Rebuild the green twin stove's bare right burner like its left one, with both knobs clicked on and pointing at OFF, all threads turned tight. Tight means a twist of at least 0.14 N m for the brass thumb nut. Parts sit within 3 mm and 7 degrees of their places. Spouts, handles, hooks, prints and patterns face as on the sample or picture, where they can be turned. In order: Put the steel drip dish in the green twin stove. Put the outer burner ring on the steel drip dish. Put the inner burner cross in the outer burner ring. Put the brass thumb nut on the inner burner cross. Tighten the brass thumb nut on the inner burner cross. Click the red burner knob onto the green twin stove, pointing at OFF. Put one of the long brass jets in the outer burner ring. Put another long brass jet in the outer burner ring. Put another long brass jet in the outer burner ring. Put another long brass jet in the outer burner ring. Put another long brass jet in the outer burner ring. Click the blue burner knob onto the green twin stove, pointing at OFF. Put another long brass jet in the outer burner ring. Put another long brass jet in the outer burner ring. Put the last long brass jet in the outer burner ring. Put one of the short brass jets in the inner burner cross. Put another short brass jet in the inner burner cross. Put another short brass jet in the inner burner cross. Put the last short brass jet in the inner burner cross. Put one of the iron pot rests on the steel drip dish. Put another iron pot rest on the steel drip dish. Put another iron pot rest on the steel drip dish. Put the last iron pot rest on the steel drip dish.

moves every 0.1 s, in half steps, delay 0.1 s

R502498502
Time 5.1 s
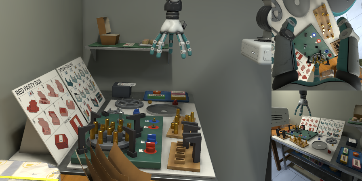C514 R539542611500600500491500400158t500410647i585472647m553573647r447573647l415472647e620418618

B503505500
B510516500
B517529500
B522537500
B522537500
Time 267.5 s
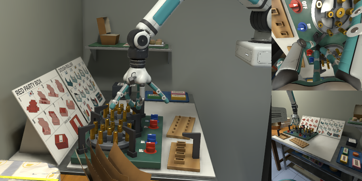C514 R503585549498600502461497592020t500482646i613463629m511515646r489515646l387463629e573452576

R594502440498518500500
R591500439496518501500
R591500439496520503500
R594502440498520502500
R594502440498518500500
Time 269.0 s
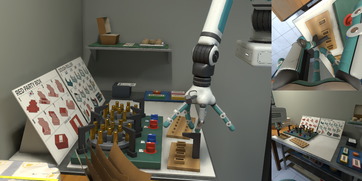C514 R553594515495600500495500600020t500482646i613463629m511515646r489515646l387463629e594445555

R502496502
hold
R502500502500502500500
R501510504
R501520506
R501522506
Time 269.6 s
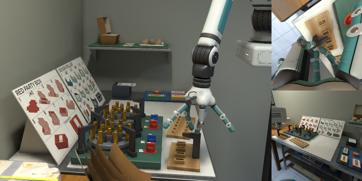C514 R553595515495600500496500600020t500482646i613463629m511515646r489515646l387463629e593445554

R503518504t500502500m499499500r501499500
R502512502t500505500m498497500r503496500
R502506502
Rt500505500m497497500r503496500
Rt500505500m497496500r503496500
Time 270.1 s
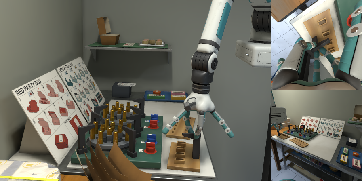C514 R553600515495600500496500600014t500486647i613463629m509513646r491512647l387463629e591448553

Rt500501500r503496500
Rt500502499m500499499r501498499
Rt500510494i497501503m496493495r505493494l503501503
Rt500519488i495502505m492489491r509488490l505502505
Rt500522485i494502505m489485489r511484488l506502505
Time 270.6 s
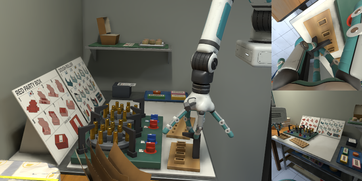C514 R553600515495600500496500600009t500488647i612463629m508511646r493510647l388463629e591448553

Ri494502505m490486489l506502505
Ri494502505l506502505
R500496502i494502505l506502505
Ri494502504m491486490l506502504
Ri494502504l506502504
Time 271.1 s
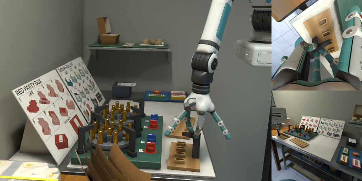C514 R553600515495600500496500600007t500490646i604466637m507510645r494510646l396466637e591449553

Ri495502503r509484488l505502503
Ri494502504l506502504
hold
R502478502
R502454502
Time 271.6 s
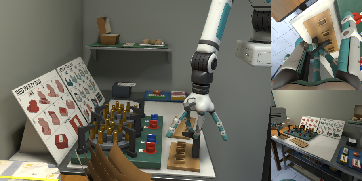C514 R553600515495600500496500600006t500490646i595469643m507510645r494509646l405469643e591449553

R502424502
R502402502
R499388504500498500500
R494388513502494500500
R473410535502480500500
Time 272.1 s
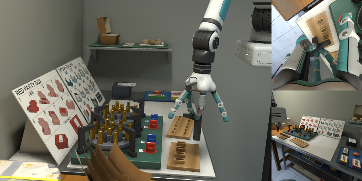C514 R553580516495600499496500600006t500489646i594470644m507510645r494509646l406470644e599436561

R449444561502464498500
R434472579502452498500
R429488586502448498500
R429494586502446498500
R429496588502446500500
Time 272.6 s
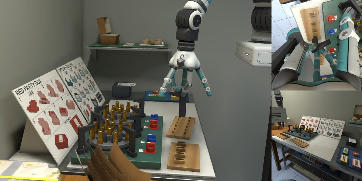C514 R539566531496600499463500593006t500489646i594470644m507510645r494509646l406470644e598429573

R429496588502446500500
R429496588502446500500m492486490r508483488
R429496586500446500500
R429494586500446500500
R429494588500446500500
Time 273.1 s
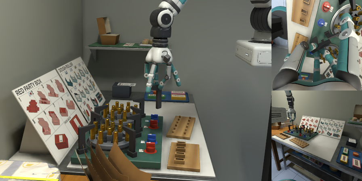C514 R519566554498600498423500564006t500489646i594470644m507510645r494509646l406470644e588432583

R429494588500446500500
R429494588500446500500
R429494586500446500500
R429496586500446500500
R429496586500446502500
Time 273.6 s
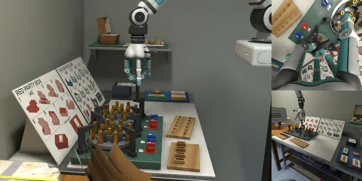C514 R499565578501600497402501519006t500489646i594470644m507510645r494509646l406470644e578439594

R429494588500448502500
R429494588500448500500
R429494588498446500500
R429496586498446500500
R432502582498450502500
